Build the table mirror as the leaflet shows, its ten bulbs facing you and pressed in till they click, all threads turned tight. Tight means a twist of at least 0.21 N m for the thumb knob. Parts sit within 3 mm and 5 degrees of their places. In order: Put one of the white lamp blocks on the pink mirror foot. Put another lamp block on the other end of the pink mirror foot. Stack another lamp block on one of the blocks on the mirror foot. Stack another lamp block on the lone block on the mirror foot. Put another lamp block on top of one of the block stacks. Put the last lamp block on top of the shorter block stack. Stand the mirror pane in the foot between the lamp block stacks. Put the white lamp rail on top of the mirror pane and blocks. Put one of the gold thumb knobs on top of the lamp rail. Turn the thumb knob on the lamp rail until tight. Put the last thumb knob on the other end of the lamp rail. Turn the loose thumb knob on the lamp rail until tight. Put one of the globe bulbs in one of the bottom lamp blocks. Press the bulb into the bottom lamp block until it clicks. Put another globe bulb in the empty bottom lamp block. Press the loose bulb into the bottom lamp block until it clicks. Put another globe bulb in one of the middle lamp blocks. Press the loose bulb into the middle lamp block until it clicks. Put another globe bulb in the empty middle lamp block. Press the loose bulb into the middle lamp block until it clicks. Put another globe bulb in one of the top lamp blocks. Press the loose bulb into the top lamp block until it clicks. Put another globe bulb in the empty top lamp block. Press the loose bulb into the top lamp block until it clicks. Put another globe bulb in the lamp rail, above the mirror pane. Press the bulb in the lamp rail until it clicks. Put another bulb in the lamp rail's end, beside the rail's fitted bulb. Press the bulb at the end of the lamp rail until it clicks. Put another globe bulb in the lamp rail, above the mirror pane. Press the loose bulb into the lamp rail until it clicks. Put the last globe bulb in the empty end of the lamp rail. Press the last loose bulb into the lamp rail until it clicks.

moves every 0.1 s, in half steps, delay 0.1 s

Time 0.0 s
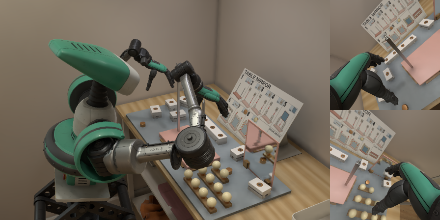C528 R536673565500600500596500527096t515488623i521606624m504606625r487607622l472604602e519649476 L490687651499600499404499474096t515512623i521394624m504394625r487393622l472396602e410697669

hold
R498492499 L498492499
R497478498e495486501 L498478499e501484498
R497458498501500498500e490470501 L496460500501500498500e499466495
R496442500e486454501 L496444500e494450494
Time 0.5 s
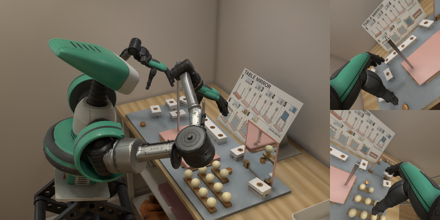C528 R536670565500600500596500527096t515488623i521606624m504606625r487607622l472604602e518649476 L490684651499600499404499474096t515512623i521394624m504394625r487393622l472396602e411695669

R496440500e485450502 L497440498e494440499
R498442499e486448501 L500442500e493436500
R503452499e486452501 L502450501e491444499
R502460501e488456500 L502458501e490452497
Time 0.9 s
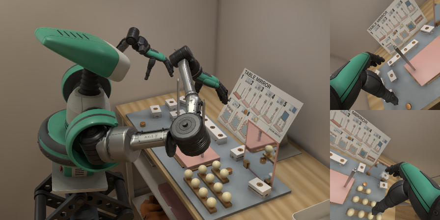C528 R536657564501600500596499527096t515488623i521606624m504606625r487607622l472604602e515636476 L489671651500600500404500474096t515512623i521394624m504394625r487393622l472396602e409681668

R502460501e488456500 L503458499e493452496
R502462501e488458500 L503462499e491454495
R503474499e489464498 L501472498e491464492
R503490499499500502500 L500488500499500502500e494482494
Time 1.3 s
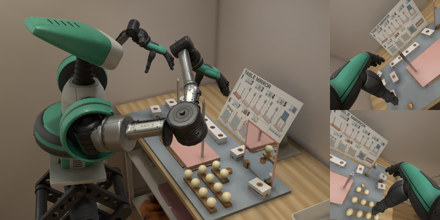C528 R536650565501600500596499527096t515488623i521606624m504606625r487607622l472604602e513630476 L490664651500600500404500474096t515512623i521394624m504394625r487393622l472396602e408673668

R503500499 L502500501
hold
hold
hold
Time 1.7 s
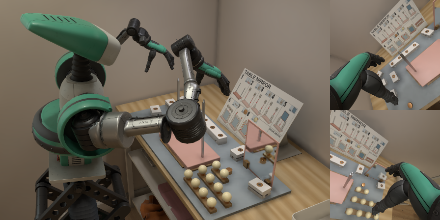C528 R537650565500600500596500527096t515488623i521606624m504606625r487607622l472604602e512627476 L490664651499600499404499474096t515512623i521394624m504394625r487393622l472396602e407671667

hold
L499496497
R501498494 L503496495 B499501502
R506500487500502500500 L511498490500502500500 B499503503
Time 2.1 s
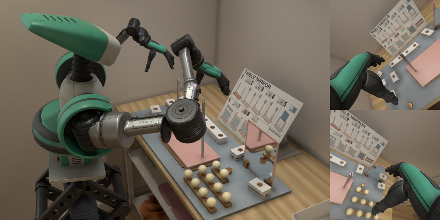C528 R536650565500600500596500527096t515488623i521606624m504606625r487607622l472604602e512627476 L490663651499600499404499474096t515512623i521394624m504394625r487393622l472396602e407671667

R507498481 L514498485 B498505505
R507498476500504500500 L519500481500504500500 B498507507
R511498471500504500500 L521498478 B497508510
R512498465500504500500 L527498472498504499500 B497510511
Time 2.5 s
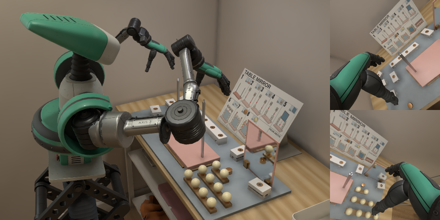C528 R536650564500600500596500527096t515488623i521606624m504606625r487607622l472604602e511628476 L490663650499600500403499474096t515512623i521394624m504394625r487393622l472396602e405666671

R516498460500504500500 L530498467498506499500e517472511 B496511512
R517498456500506500500 L533500464e529480507 B496512513
R516500453500506500500 L535500465501506498500e544494503 B496512514
R518498452500506500500 L537498463501506498500 B496513515
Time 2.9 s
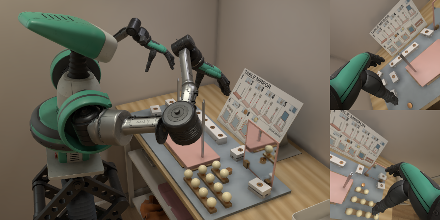C528 R536650564500600500596500527096t515488623i521606624m504606625r487607622l472604602e510629476 L490663650499600499404499474096t515512623i521394624m504394625r487393622l472396602e403661675

R520500450498506499500 L538500458498506499500 B495513515
R520498451498506499500 L539498459498506499500 B495513516
R518500451500506500500 L538498461500506500500 B495513515
R517500450500506500500 L537498460500506500500 B496513515
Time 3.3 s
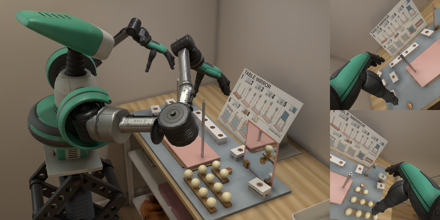C528 R536650564500600500596500527096t515488623i521606624m504606625r487607622l472604602e506631477 L490663650499600499404499474096t515512623i521394624m504394625r487393622l472396602e407664679

R518500453500506500500 L536498462500506500500 B496513514
R517498458500506500500 L531500466500506500500 B496512513
R515498461500506500500 L529500469500506500500 B496511512
R512498466 L525500472 B496509510
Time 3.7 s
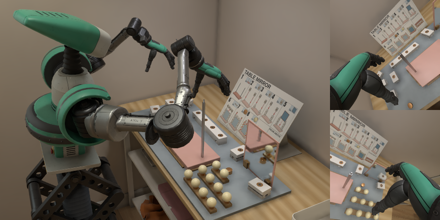C528 R536650564500600500596500527096t515488623i521606624m504606625r487607622l472604602e504632477 L490663650499600499403499474096t515512623i521394624m504394625r487393622l472396602e409665680

R510498469500504500500 L523498475500504497500 B497508509
R509500476 L518498481 B498506507
R507500482 L512498486500502500500 B499504506
R506500490 L509500492 B499503503
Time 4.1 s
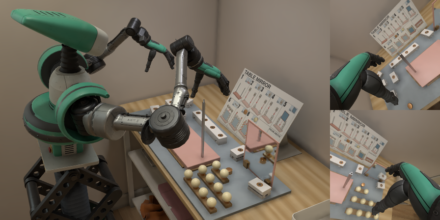C528 R536650564500600500596500527096t515488623i521606624m504606625r487607622l472604602e501633478 L490663650499600499403499474096t515512623i521394624m504394625r487393622l472396602e410666681

hold
R500498497500502500500
hold
hold
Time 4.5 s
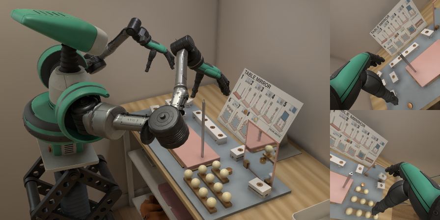C528 R536650564500600500596500526096t515488623i521606624m504606625r487607622l472604602e500633478 L490663650499600499403499474096t515512623i521394624m504394625r487393622l472396602e410666681

hold
E490510
E469532
E446556
E436566
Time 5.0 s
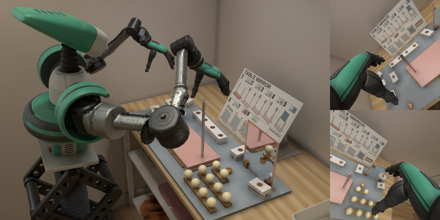C528 R536650564500600500596500526096t515488623i521606624m504606625r487607622l472604602e500633478 L490663650499600499403499474096t515512623i521394624m504394625r487393622l472396602e410666681

E448553
hold
hold
hold
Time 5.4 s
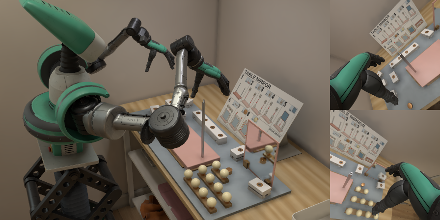C528 R536650564500600500596500526096t515488623i521606624m504606625r487607622l472604602e501633478 L490663650499600499403499474096t515512623i521394624m504394625r487393622l472396602e410666681

hold
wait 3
Le511516492
Le523534480
Le534546470
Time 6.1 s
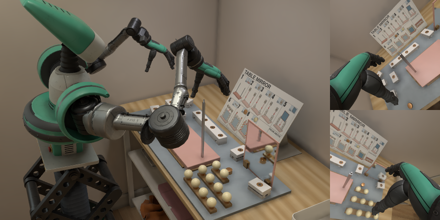C528 R536650564500600500596500526096t515488623i521606624m504606625r487607622l472604602e501633478 L490663650499600499403499474096t515512623i521394624m504394625r487393622l472396602e412669680

Le536546466
Le528534473
hold
hold
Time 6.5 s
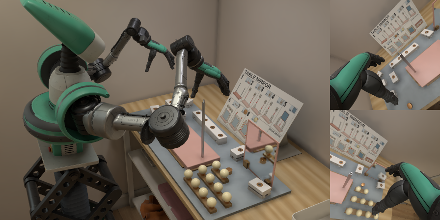C528 R536650564500600500596500526096t515488623i521606624m504606625r487607622l472604602e501633478 L490663650499600499403499474096t515512623i521394624m504394625r487393622l472396602e417676675

hold
hold
Lr500502501
L500500500i501500500m501500500r500525500l501510505
Li502500500m502500500r501555484l504540505
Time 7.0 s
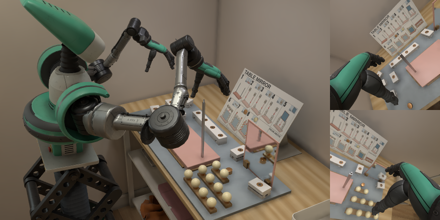C528 R536650564500600500596500526096t515488623i521606624m504606625r487607622l472604602e501633478 L490663650499600499403499474096t515512623i521394624m504394625r487401623l472398603e417676675

Li502500500r502559458l507562483
Lr502537446l506551456
Lr501512463l503523457
Lr501501485l500501476
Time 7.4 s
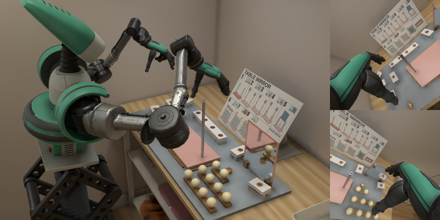C528 R536650564500600500596500526096t515488623i521606624m504606625r487607622l472604602e501633478 L490663650499600499403499474096t515512623i523394624m506394625r490460570l479462569e417676675

Lr500499497l500499492
L498504504t500497501i501506501m500503500r500500499l500499496
L494526522496500498500t500491501i501512501m500509500r500500499e455502516
L491554542490500498500t500489501i500514501m500512500e409496530
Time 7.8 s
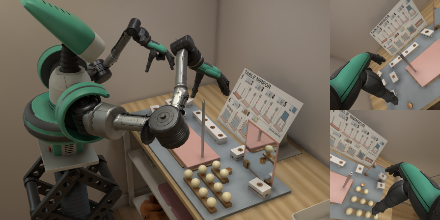C528 R536650564500600500596500526096t515488623i521606624m504606625r487607622l472604602e501633478 L490665651500600499403499474094t515509624i524401625m506398625r490460567l478461560e415676676

L485582564484502497500t500489500i500512500m500512500e376504528
L482598576482502496500t500489500i500504500m500511500e373516511
L482608580481502493500t500494500i500504500m500505500e385526495
L484606581481502493500t500498500i500499500m501500500e404528484
